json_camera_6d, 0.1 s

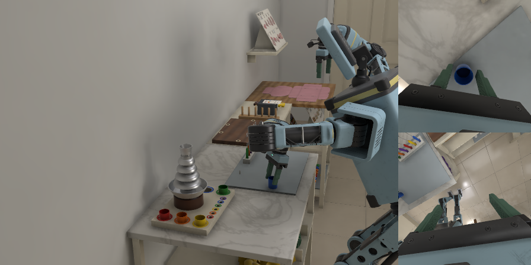R 609 -290 2167, 4 94 33, 58 -29 76, 110. L 307 198 1871, -20 95 25, -29 -30 91, 54. Base. Camera 1676, -4 -94 -34
{"right": {"position": [0.609, -0.290, 2.167], "rotation": [-0.811, -0.165, 0.561, 0.583, -0.290, 0.759], "gripper": 0.110}, "left": {"position": [0.307, 0.198, 1.871], "rotation": [-0.936, -0.105, -0.337, -0.293, -0.299, 0.908], "gripper": 0.054}, "base": [0.000, 0.000, 0.000]}

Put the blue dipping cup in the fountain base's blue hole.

{"right": {"position": [0.609, -0.290, 2.167], "rotation": [-0.811, -0.165, 0.561, 0.583, -0.289, 0.759], "gripper": 0.110}, "left": {"position": [0.307, 0.197, 1.871], "rotation": [-0.936, -0.105, -0.336, -0.293, -0.300, 0.908], "gripper": 0.035}, "base": [0.000, 0.000, 0.000]}
